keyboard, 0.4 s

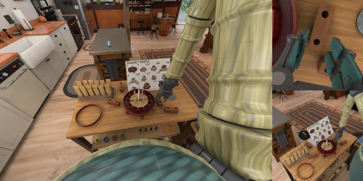R 206 608 494, -1 98 21, 100 0 4, 42. Base. Camera 704, 0 72 69, 100 0 0

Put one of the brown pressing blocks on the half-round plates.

> f48 s6
